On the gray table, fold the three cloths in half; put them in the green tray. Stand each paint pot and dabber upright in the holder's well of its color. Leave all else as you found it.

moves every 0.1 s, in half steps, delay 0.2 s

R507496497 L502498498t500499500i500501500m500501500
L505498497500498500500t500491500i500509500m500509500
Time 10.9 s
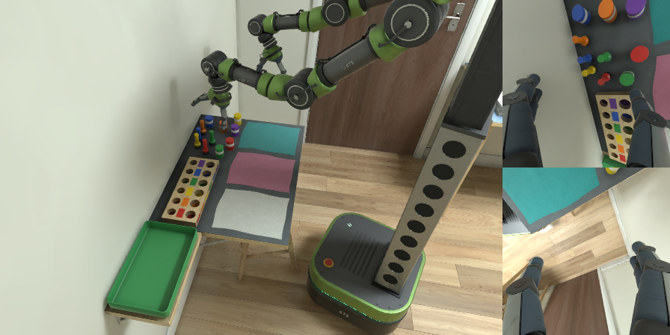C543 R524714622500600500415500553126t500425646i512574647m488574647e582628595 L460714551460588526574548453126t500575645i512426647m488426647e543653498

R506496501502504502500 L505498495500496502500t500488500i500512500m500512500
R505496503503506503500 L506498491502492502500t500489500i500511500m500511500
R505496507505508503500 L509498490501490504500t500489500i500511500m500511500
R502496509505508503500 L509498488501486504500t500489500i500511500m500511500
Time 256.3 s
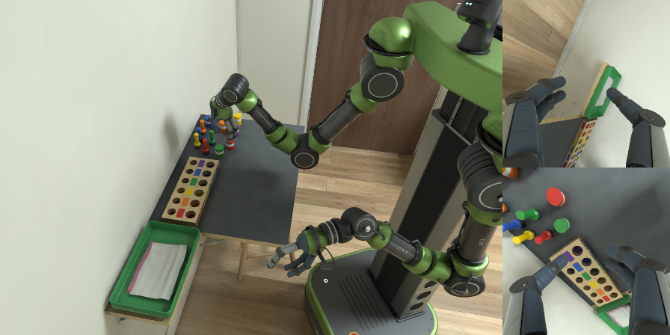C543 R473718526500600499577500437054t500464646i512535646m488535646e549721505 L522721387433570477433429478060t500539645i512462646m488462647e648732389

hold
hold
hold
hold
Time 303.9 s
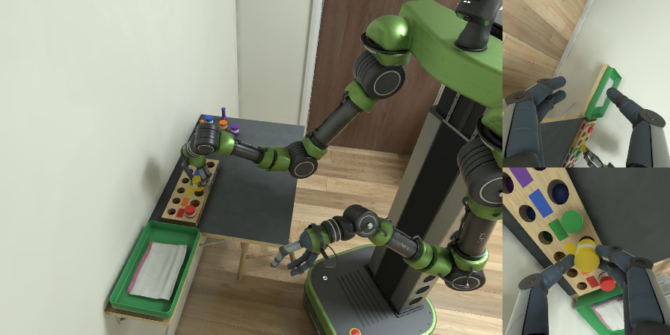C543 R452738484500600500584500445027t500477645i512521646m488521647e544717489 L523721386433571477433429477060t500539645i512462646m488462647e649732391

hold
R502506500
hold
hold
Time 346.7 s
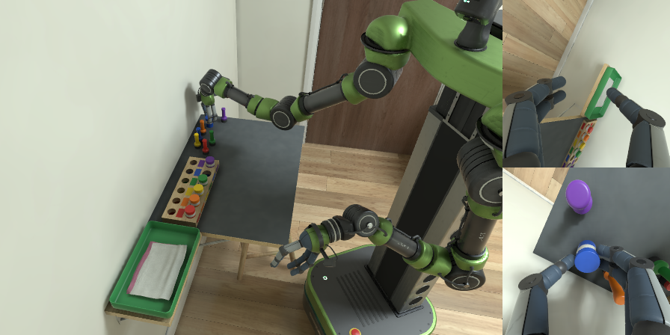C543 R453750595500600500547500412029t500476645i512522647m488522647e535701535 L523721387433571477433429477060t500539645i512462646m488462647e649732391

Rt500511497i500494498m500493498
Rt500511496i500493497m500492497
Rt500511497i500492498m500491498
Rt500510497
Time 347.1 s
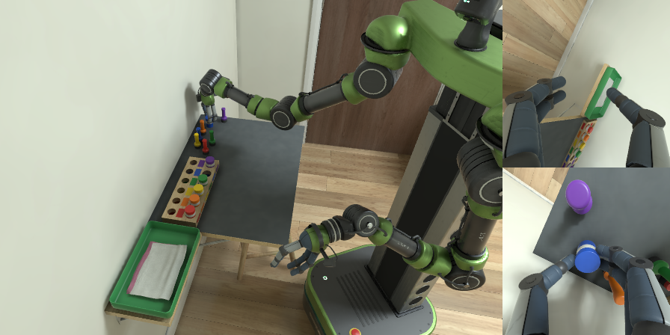C543 R453750595500600500547500412027t500478645i512522646m488522647e535701535 L523721387433571477433429477060t500539645i512462646m488462647e649732391

Rm500491498
Ri500491497
hold
hold
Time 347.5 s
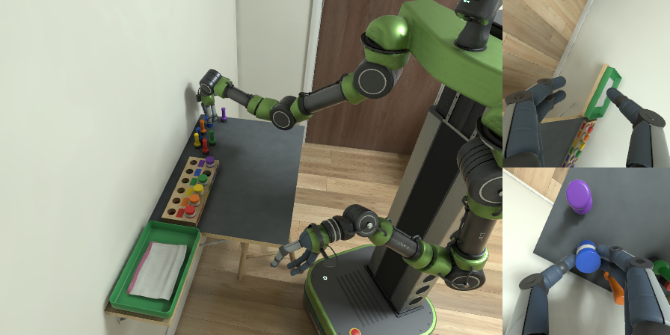C543 R453750595500600500547500412027t500478645i512522647m488522647e535701535 L523721387433571477433429477060t500539645i512462646m488462647e649732391

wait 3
R502496498
hold
hold
R502488498
R502478498
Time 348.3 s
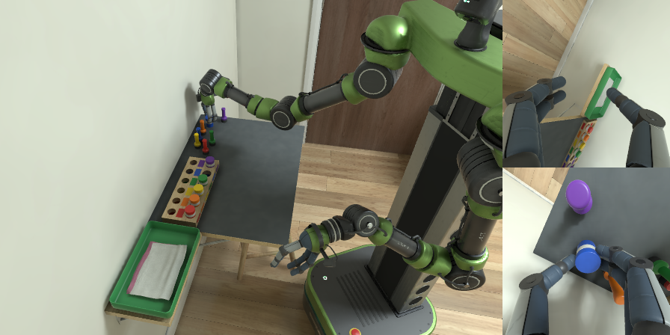C543 R453750595500600500547500412026t500478645i512521646m488522647e535701535 L523721387433571477433429477060t500539645i512462646m488462647e649732391

R502466498
R502456498
R502444498
R503436497
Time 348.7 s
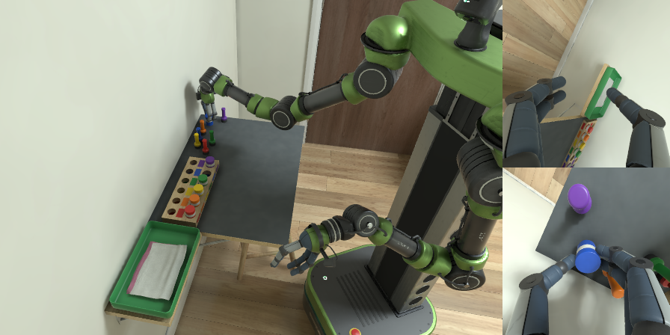C543 R453747595500600500547500412026t500478645i512521646m488522647e535701535 L523721387433571477433429477060t500539645i512462646m488462647e649732391

R507428487500496500500
R512424476500492500500
R519430453500488500500
R526442430500486500500
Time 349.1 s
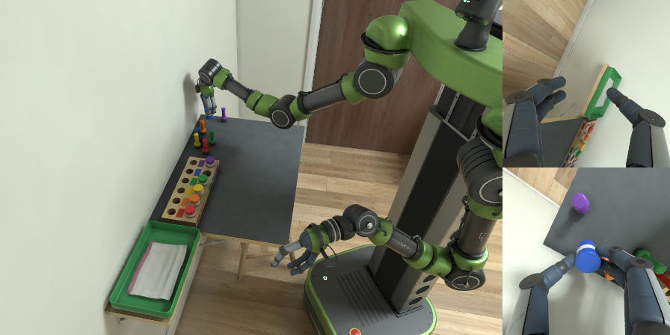C543 R453737594500600500548500412026t500478645i512521646m488522647e534700536 L523721387433571477433429477060t500539645i512462646m488462647e649732391

R527460410500482500500
R525474399500478500500
R518488393500476500500
R513494390498474500500
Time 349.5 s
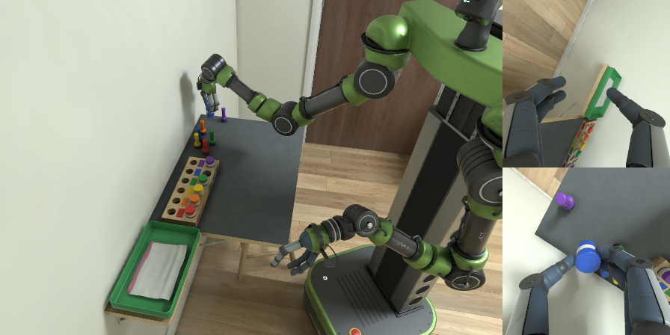C543 R457728581500600501556501417026t500478645i512521646m488522647e537706529 L523721387433571477433429477060t500539645i512462646m488462647e649732391

R509498389498474500500
R507498389498476500500t500509498i500492498m500490497
R505498388498476500500
R503498388500476500500
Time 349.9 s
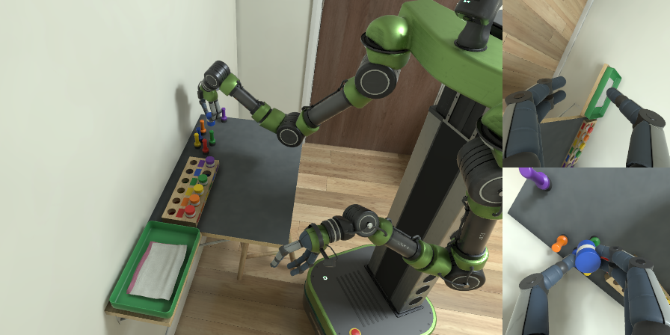C543 R458727563499600500568501426026t500478645i512521646m488522647e541712521 L523721387433571477433429477060t500539645i512462646m488462647e649732391

R503498390500476498500
R503498390500476500500
R502498392498476500500
R502498394498476500500
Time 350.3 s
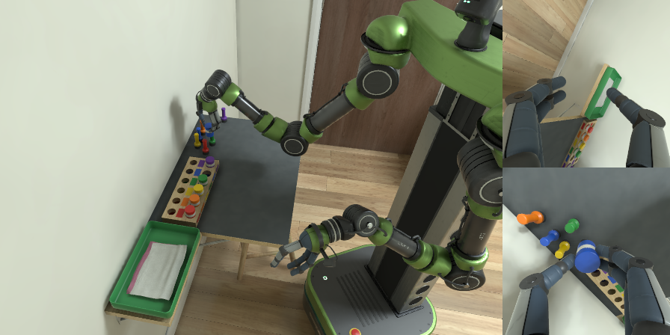C543 R458727545500600501577501436027t500478645i512521646m488521647e543716514 L523721387433571477433429477060t500539645i512462646m488462647e649732391

R500500400500478500500
R501504404500482500500
R500508412500484500500
R501512416498486500500
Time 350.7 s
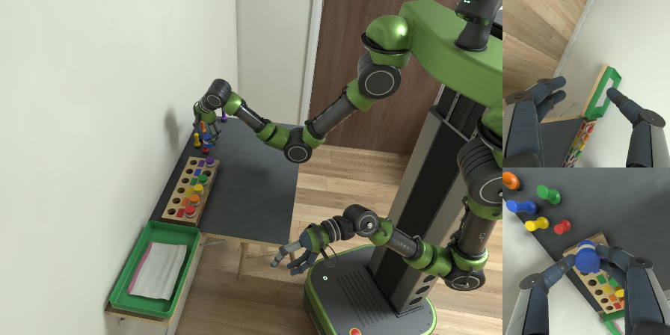C543 R458728530500600501584500446027t500478645i512521646m488521647e544718509 L523721387433571477433429477060t500539645i512462646m488462647e649732391

R501516424498486500500
R501518431500486500500
R501522441500484500500
R499526451500484500500
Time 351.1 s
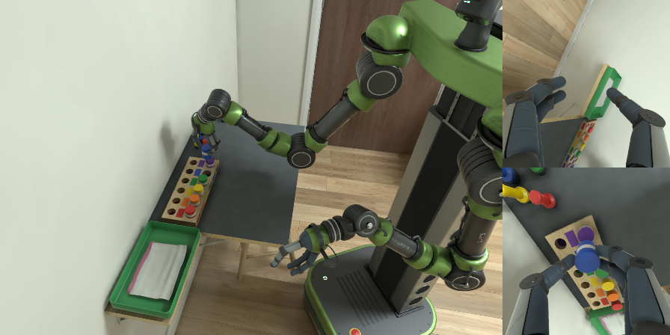C543 R458730517500600500588500453027t500478645i512521646m488521647e546719503 L523721387433571477433429477060t500539645i512462646m488462647e649732391

R501534467498488500500
R502538482498492500500
R501538494
R502534498500498502500
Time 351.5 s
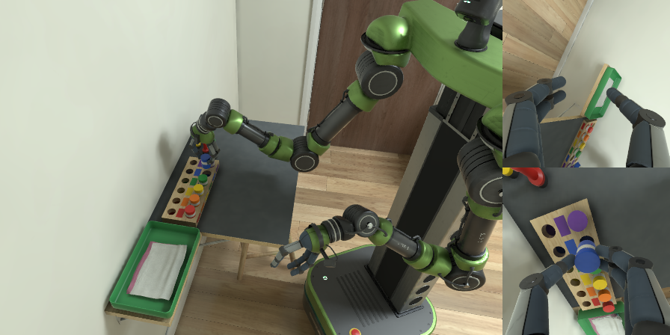C543 R457735509500600500592500460027t500478645i512521646m488521647e548721500 L523721386433571477433429477060t500539645i512462646m488462647e649732391

R502530500
R502524500
R502514500
hold
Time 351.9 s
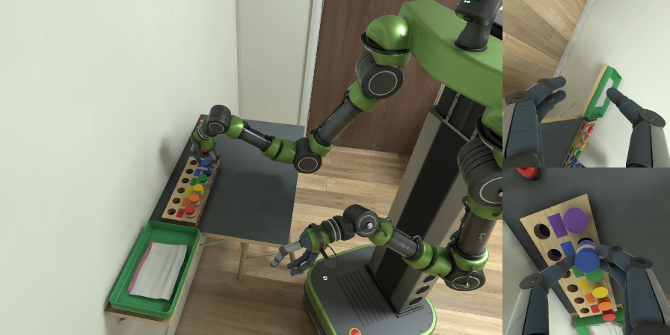C543 R457741509500600500592500461027t500478645i512521646m488521647e551722500 L523721387433571477433429477060t500539645i512462646m488462647e649732391

hold
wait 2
R500500500
hold
R500502500
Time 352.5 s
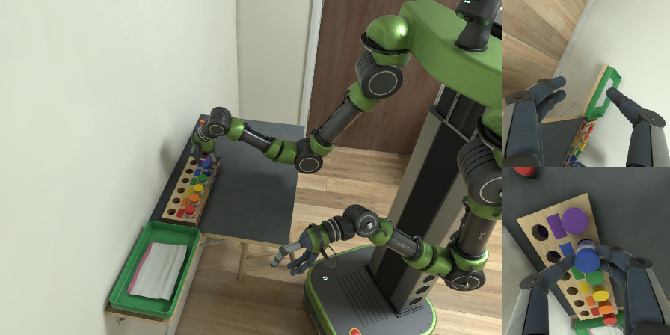C543 R457742509500600500592500461027t500478645i512521646m488521647e552723500 L523721387433571477433429477060t500539645i512462646m488462647e649732391

hold
R502502500
R502504500
R502506500
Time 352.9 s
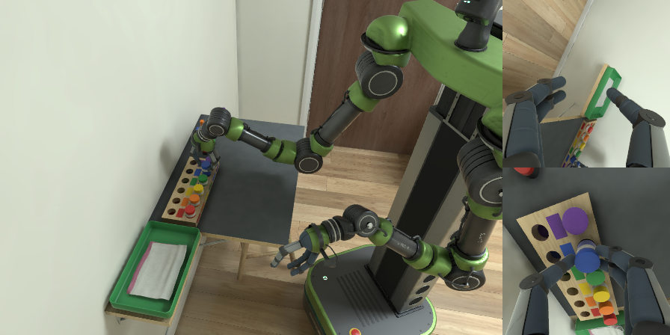C543 R457743509500600500592500461027t500478645i512521646m488521647e552723500 L523721387433571477433429477060t500539645i512462646m488462647e649732391

R502506500
R502506500
R502508498
R502510498
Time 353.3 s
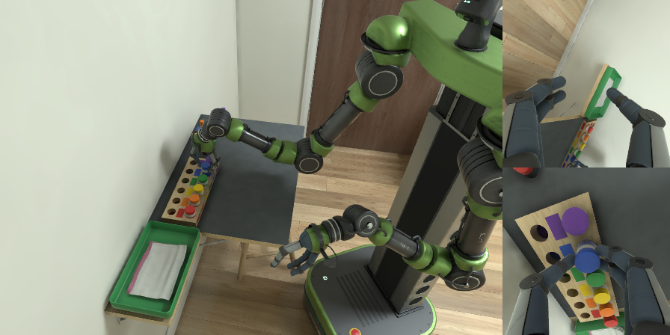C543 R457744509500600500592500461027t500478645i512521646m488521647e552723500 L523721387433571477433429477060t500539645i512462646m488462647e649732391

R502512498
R502512500
R502510500
R502508500
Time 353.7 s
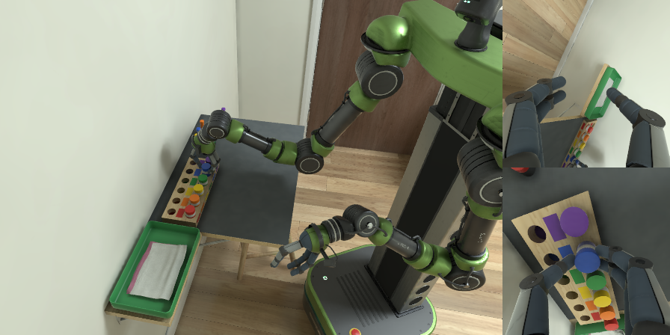C543 R457746509500600500592500461027t500478645i512521646m488521647e553723500 L523721387433571477433429477060t500539645i512462646m488462647e649732391

R502508500
hold
R502504500
hold
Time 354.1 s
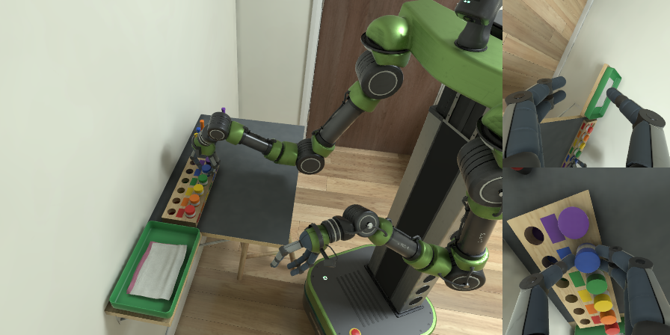C543 R457748509500600500592500461027t500478645i512521646m488521647e554724500 L523721387433571477433429477060t500539645i512462646m488462647e649732391

hold
Rt500507498i500495499m500493498
Rt500503499i500498499m500498499
Rt500499500i500501500m500501500
Rt500498500i500502500m500502500
Rt500497500i500503500m500503500
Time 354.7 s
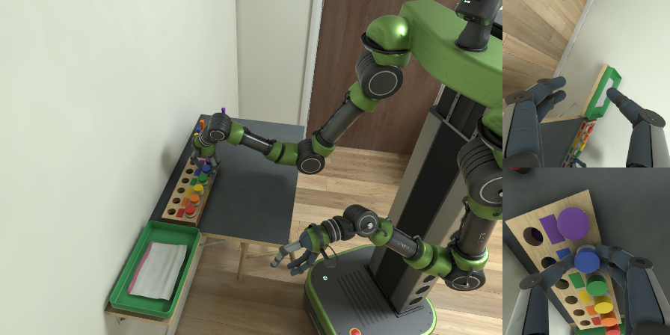C543 R457748509500600500592500461028t500477645i512521646m488522646e554724500 L523721386433571477433429477060t500539645i512462646m488462647e649732391

Rt500496500i500505500m500504500
Rt500491500i500509500m500509500
Rt500493500
hold
hold
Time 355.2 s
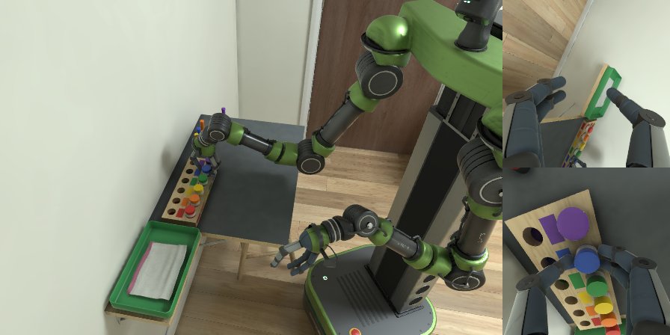C543 R457748509500600500592500461037t500472645i512527646m488526647e554724500 L523721387433571477433429477060t500539645i512462646m488462647e649732391

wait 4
R502496498
R502492498
R502488498
R502480500
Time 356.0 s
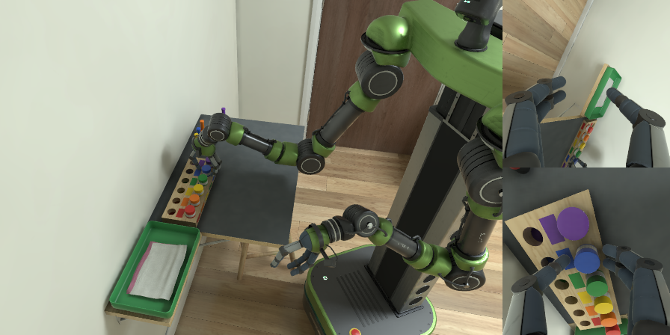C543 R457748509500600500592500461048t500467645i512532646m488532647e554724500 L523721387433571477433429477060t500539645i512462646m488462647e649732391

R502476500
R502470500
R502468500
R502474500
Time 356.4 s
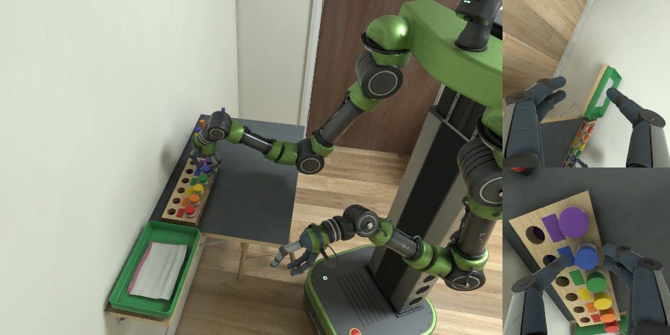C543 R457746509500600500592500461048t500467645i512532646m488532647e553723500 L523721387433571477433429477060t500539645i512462646m488462647e649732391

hold
hold
hold
R502498498
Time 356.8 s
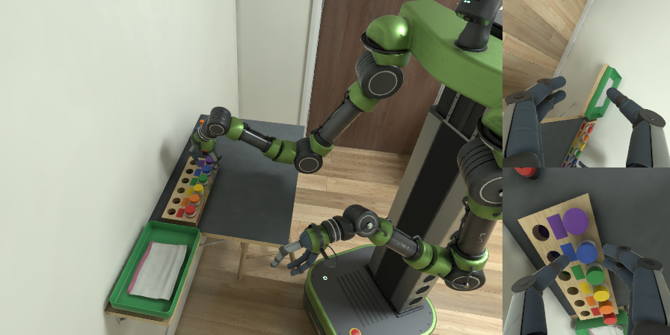C543 R457742509500600500592500461048t500467645i512532646m488532647e552723500 L523721387433571477433429477060t500539645i512462646m488462647e649732391

hold
R502494502500502500500t500508500i500492500m500495500
R502486511500504500500t500510500i500490500
R502476525500508500500t500505500i500495500m500495500
R503468542500512500500t500504500i500495500m500495500
R503466558500520500500t500502500m500495500
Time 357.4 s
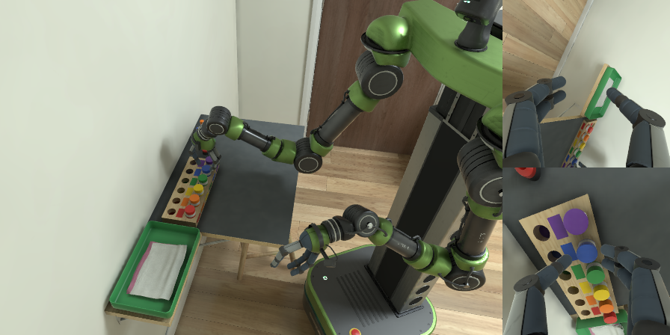C543 R457741510500600500592500460039t500472645i512527646m488529647e551722500 L523721386433571477433429477060t500539645i512462646m488462647e649732391

R504472573500528500500t500501500i500500501m500499500
R506480583500534500500t500504499i500497499m500497499
R503486593500536500500t500501500i500499500m500498500
R504490599502538500500t500504499i500497499m500497499
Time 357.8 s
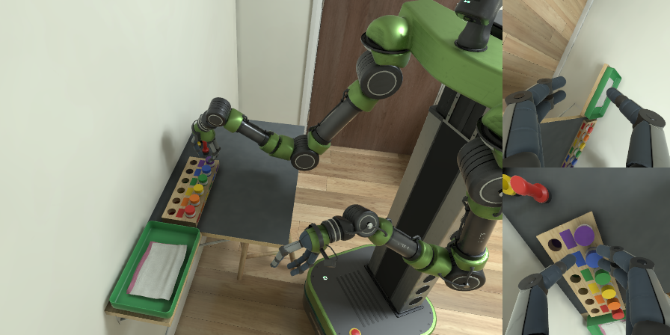C543 R457737518500600500587500451030t500476645i512523647m488524647e549721503 L523721387433571477433429477060t500539645i512462646m488462647e649732391

R505492602502538500500t500507498i500495499m500494499
R505492602502538500500t500499500i500500501m500499500
R504492601500538500500t500497501i500501501
R504496597500536500500m500502501
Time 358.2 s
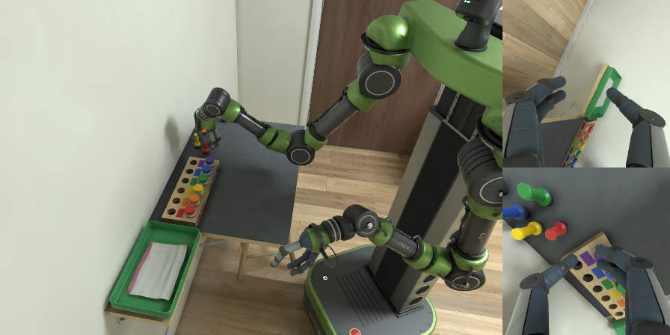C543 R458735534500600500575500434024t500480644i512521646m488522646e546719508 L523721387433571477433429477060t500539645i512462646m488462647e649732391

R504498591500532500500
R504504581502528500500
R503510568502522500500
R502514554502516500500
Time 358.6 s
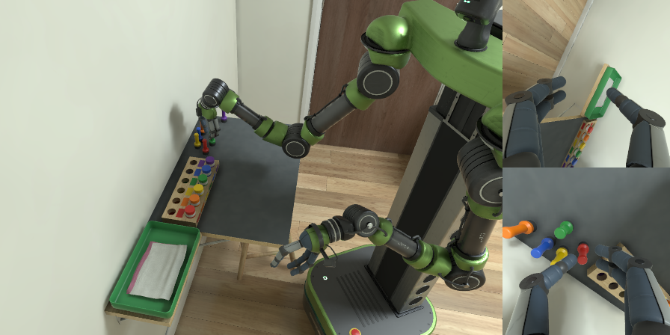C543 R458735550500600499560500420027t500477645i512521647m488522646e543716514 L523721387433571477433429477060t500539645i512462646m488462647e649732391

R503514542500510500500
R502510527500506500500
hold
R503500505502502500500
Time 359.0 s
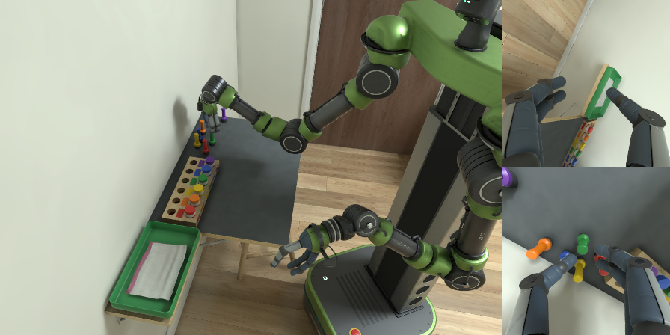C543 R458737561500600500551500414027t500477645i512521647m488522647e542714519 L523721387433571477433429477060t500539645i512462646m488462647e649732391

R502498500
hold
hold
R502502498
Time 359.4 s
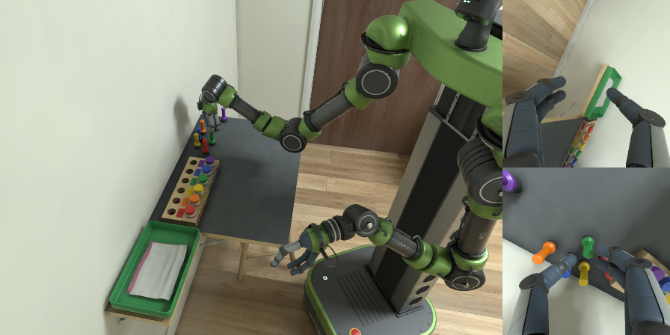C543 R458738562500600500550500413027t500477645i512521647m488522647e542714519 L523721387433571477433429477060t500539645i512462646m488462647e649732391

R502504498
R502510498
R502516500
R502520500
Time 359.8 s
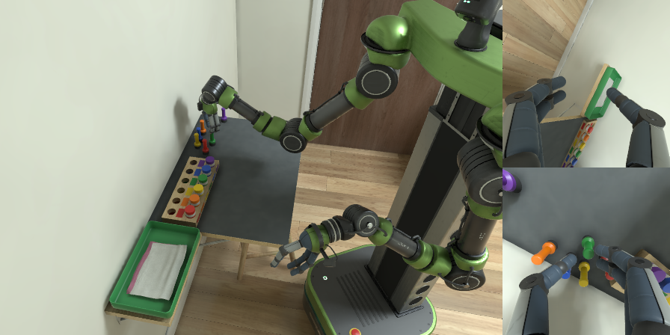C543 R458738562500600500550500413027t500477645i512521647m488522647e542714519 L523721387433571477433429477060t500539645i512462646m488462647e649732391

R502522500
R502524498
R502524498
R502520498
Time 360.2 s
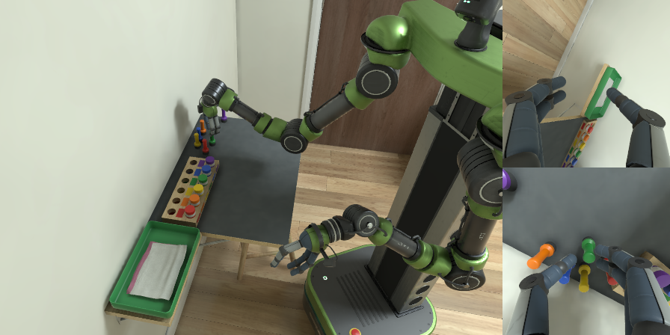C543 R458742562500600500550500413027t500477645i512521647m488522647e543715518 L523721387433571477433429477060t500539645i512462646m488462647e649732391

R502516498
R502512498
R502510498
hold
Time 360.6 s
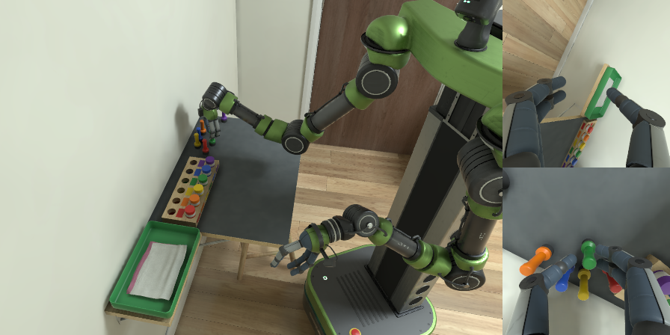C543 R458745562500600500550500413027t500477645i512521647m488522647e544716518 L523721387433571477433429477060t500539645i512462646m488462647e649732391

hold
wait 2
Rt500505500i500494500m500495500
hold
Rt500505500m500495500
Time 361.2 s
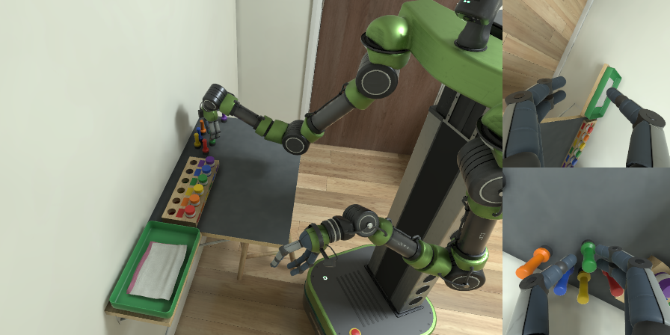C543 R458747562500600500550500413026t500478645i512521647m488521647e544716518 L523721387433571477433429477060t500539645i512462646m488462647e649732391

Rt500505500i500494500m500495500
Rt500505500i500494500m500495500
Rt500505500i500494500m500495500
Rt500505500i500494500m500495500
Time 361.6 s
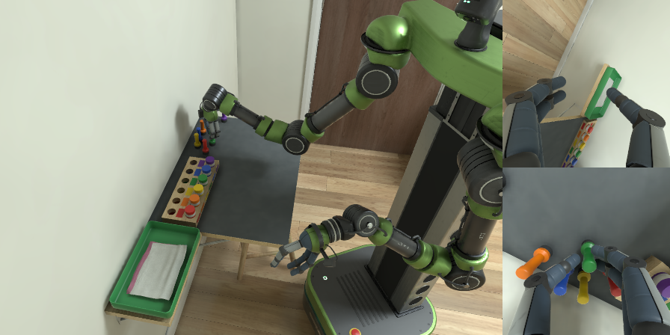C543 R458747562500600500550500413015t500483645i512514647m488516647e544716518 L523721387433571477433429477060t500539645i512462646m488462647e649732391

Rt500505500i500494500m500495500
Rt500501499i500498499m500499499
Rt500504498i500496498m500497498
Rt500507496i500494496m500495497
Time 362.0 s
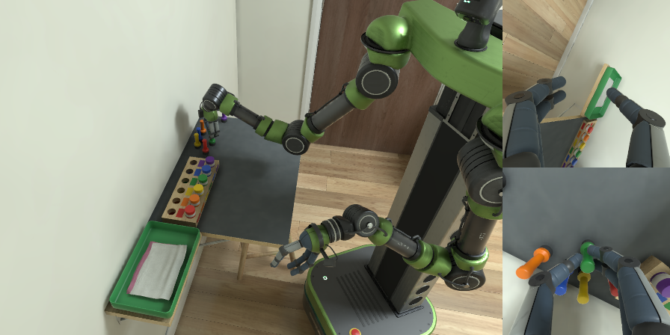C543 R458747562500600500550500413007t500487646i512510648m488512647e544716518 L523721387433571477433429477060t500539645i512462646m488462647e649732391

Rt500508497i500494497m500494498
hold
hold
hold
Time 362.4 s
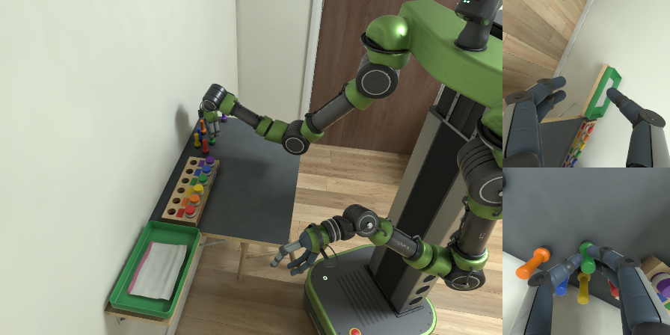C543 R458747562500600500550500413005t500488645i512509646m488512646e544716518 L523721387433571477433429477060t500539645i512462646m488462647e649732391

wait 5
R502488498
R502478498
R502462498
R502452498
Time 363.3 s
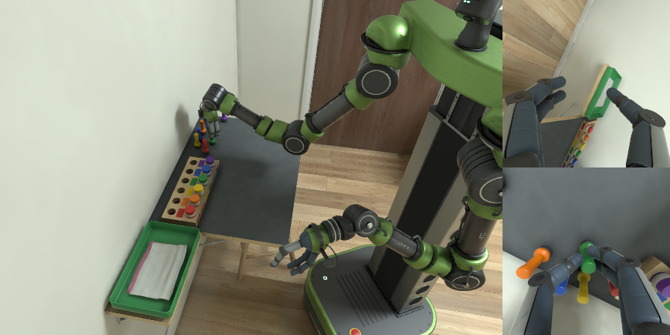C543 R458746562500600500550500413005t500488645i512509646m488512646e544716518 L523721387433571477433429477060t500539645i512462646m488462647e649732391

R502438498
R500430498
R498420489500498500500
R494416474498494500500
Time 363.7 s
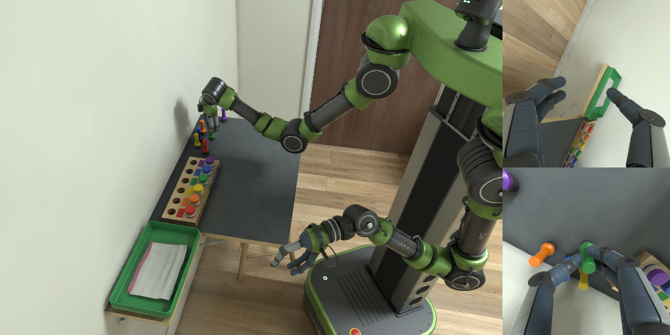C543 R458739562500600501550500413005t500488645i512509646m488512646e543715518 L523721387433571477433429477060t500539645i512462646m488462647e649732391

R487432450498490500500
R478450425498488500500
R474474408498484502500
R470486399498484502500
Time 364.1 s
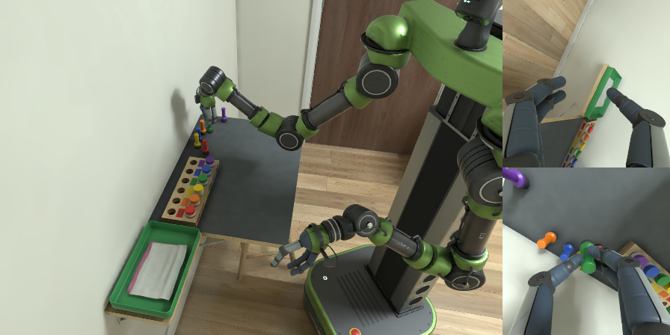C543 R456726556500600500554500416005t500488645i512509646m488512646e538711518 L523721387433571477433429477060t500539645i512462646m488462647e649732391

R470494397498482502500
R468496396498484502500
R468498396498484502500
R468498396498484502500
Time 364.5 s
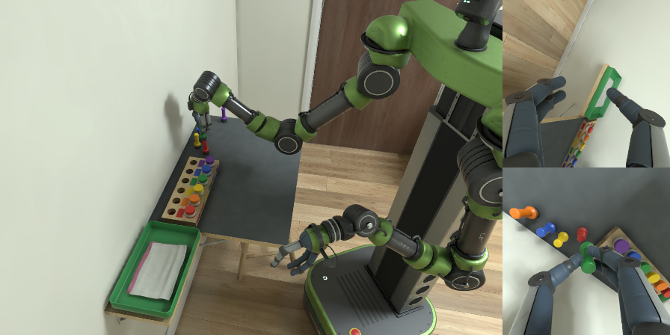C543 R451724541499600499561500421005t500488645i512509646m488512646e536711513 L523721387433571477433429477060t500539645i512462646m488462647e649732391

R470498397498484500500
R470500399498484502500
R471504403498486502500
R473510410498486502500
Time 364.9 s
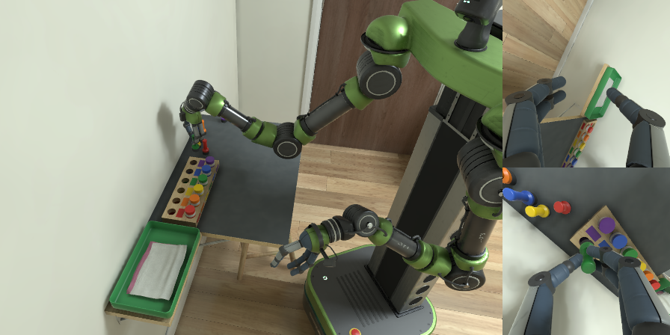C543 R445724523499600498568499427005t500488645i512509646m488512646e533709504 L523721387433571477433429477060t500539645i512462646m488462647e649732391

R476512417498488502500
R477516423500490502500
R481520432500490502500
R482526443500490500500
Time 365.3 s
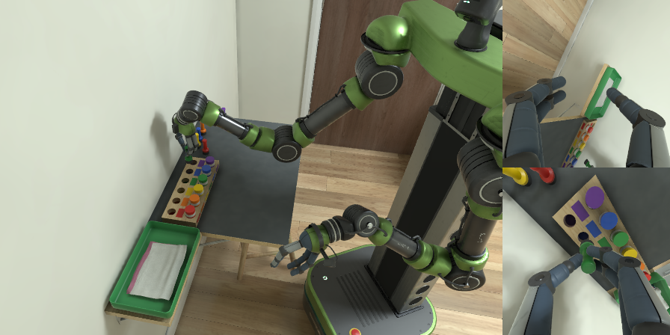C543 R440727508499600497573499432005t500488645i512509646m488512646e532708498 L523721387433571477433429477060t500539645i512462646m488462647e649732391

R489532459498490500500
R493538476498492500500i500495498m500493497
R499540487
R501538496
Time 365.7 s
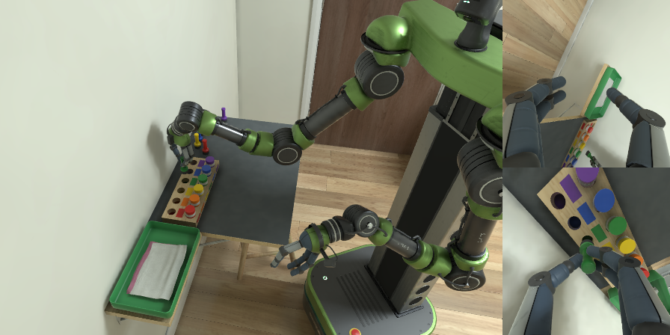C543 R438732501499600496577498436005t500488645i512509646m488512646e531708496 L523721386433571477433429477060t500539645i512462646m488462647e649732391

R502532498
R502526500500500502500
R502516500
hold
